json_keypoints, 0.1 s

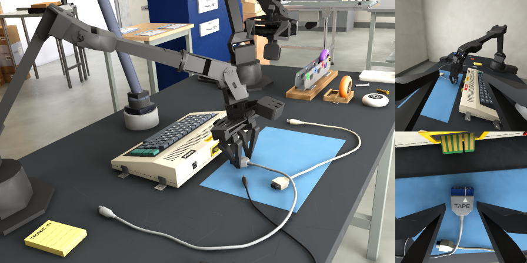R 400 -62 16, 19 1 -98, -7 100 0, 48. L 298 201 236, 26 -96 -13, -96 -27 5, 66. Camera 835 -722 442, -60 69 -41, 78 62 -8
{"right": {"points": [377.7, -63.5, 133.6, 402.5, -95.7, 15.7, 397.7, -28.2, 15.7]}, "left": {"points": [266.5, 315.9, 251.4, 256.4, 189.5, 238.5, 339.2, 212.6, 234.0]}}

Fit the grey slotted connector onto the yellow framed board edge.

{"right": {"points": [377.9, -63.4, 132.7, 402.9, -97.8, 14.9, 397.8, -26.1, 14.9]}, "left": {"points": [266.6, 315.9, 251.4, 256.5, 189.5, 238.5, 339.2, 212.6, 234.0]}}
